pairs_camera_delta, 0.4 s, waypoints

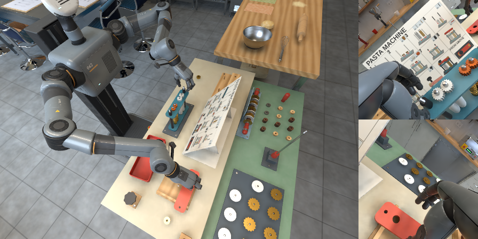R 40 274 729, 4 53 85, 90 34 -26, 70, tips 17 4 123, 27 90 125, 6 90 125, -13 40 67. L 25 -180 881, 5 53 85, -84 -44 32, 39, tips 17 -19 123, 26 -75 125, 6 -75 124, -13 -40 66. Base. Camera 857, -5 -53 -85

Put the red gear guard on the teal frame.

R: position x=-1 y=+46 z=+21 rotation rx=-0.3 ry=+0.4 rz=+0.3 grip=+1 thumb thumb_x=+0 thumb_y=+1 thumb_z=+0 index index_x=+0 index_y=+0 index_z=+0 middle middle_x=+0 middle_y=+0 middle_z=+0 ring ring_x=+0 ring_y=+0 ring_z=+0 | L: position x=+16 y=-22 z=-5 rotation rx=-0.1 ry=-1.8 rz=-2.8 grip=+4 thumb thumb_x=+0 thumb_y=+2 thumb_z=+0 index index_x=+0 index_y=-2 index_z=+0 middle middle_x=+0 middle_y=-2 middle_z=+0 ring ring_x=+0 ring_y=+0 ring_z=-1 | base forward=+0 left=+0 turn_left=+0.0
